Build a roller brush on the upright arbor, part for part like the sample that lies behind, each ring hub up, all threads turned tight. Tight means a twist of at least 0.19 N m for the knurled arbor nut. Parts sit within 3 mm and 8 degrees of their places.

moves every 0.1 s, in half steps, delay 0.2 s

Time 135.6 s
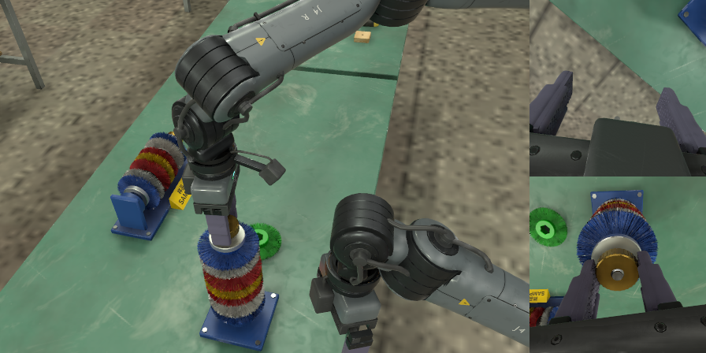C542 R474651385500600500486500401042e538570419 L514668347488599497477500597094e599648320

hold
R500500500500492500500
R500500500500456500500
R500500500500418500500
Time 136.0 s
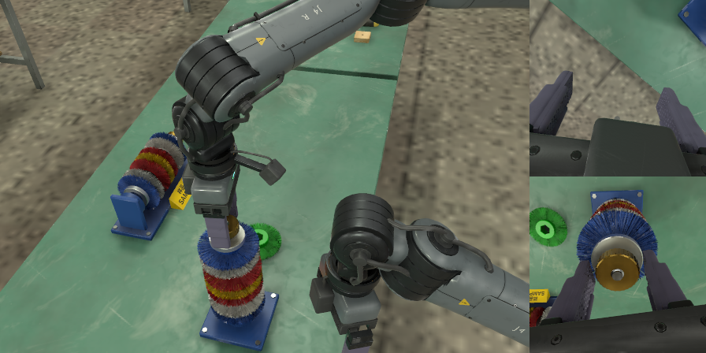C542 R474651384500600500487500401053e538570419 L514668347488599497477500597094e599648320

R500500500500402500500e502478503
R500500500500398500500
R500498500500398500500
R502500499500398500500
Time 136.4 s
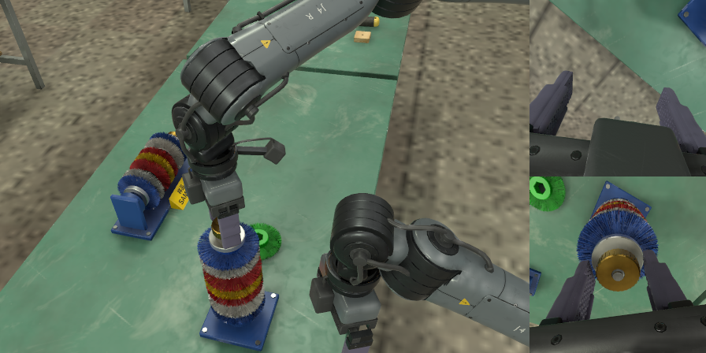C542 R474651385500600500546500411053e539567419 L514668347488599497477500597094e599648320

R500500500500398500500e502490503
R500502500500398500500e500500500
R500500500500398500500e499504503
R500498500500398500500
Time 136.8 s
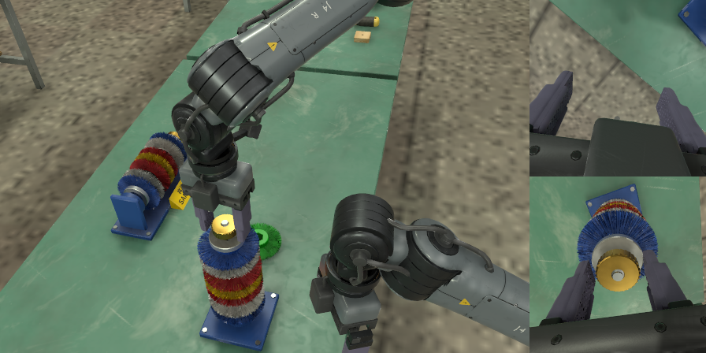C542 R474651385500600500595500468053e539563419 L514669347488599497477500597094e599647320

R498500501500398500500e500500500
R500500500500396500500e499502503
R500502500500396500500e499502503
R500500500500398500500e500500500
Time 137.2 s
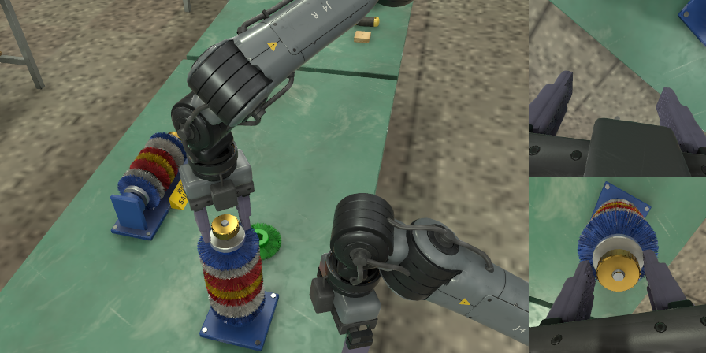C542 R474651385500600500590500544053e539563419 L514668347488599497477500597094e599647320

R500498500500398500500e500502500
R500500500500398500500
R500500500500398500500e500500500
R500500500500398500500e498506501
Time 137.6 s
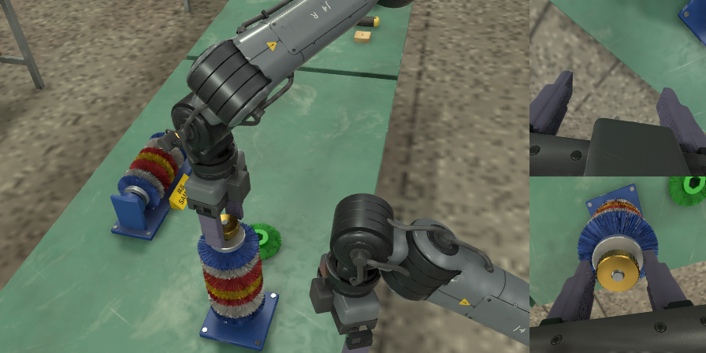C542 R474651385500600500533500594053e539563419 L514669347488599497477500597094e599648320

R500500500500396500500
R500500500500396500500e501496502
R500500500500398500500e499504503
R500500500500398500500e499502503
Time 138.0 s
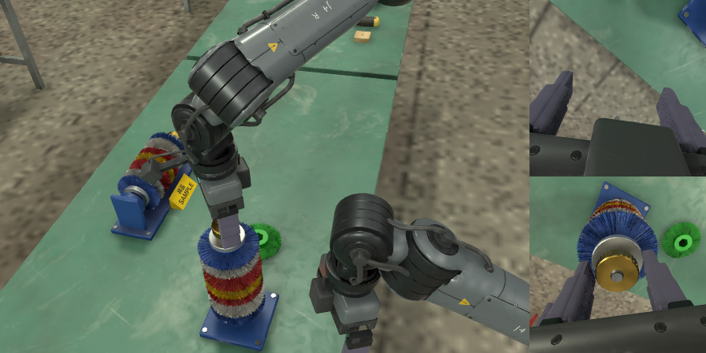C542 R474651385500600500457500590053e539563419 L514668347488599497477500597094e599648320

R500500500500398500500e500500500
R500500500500398500500e500500500
R500500500500398500500e499504498
R500498500500404500481e498504501
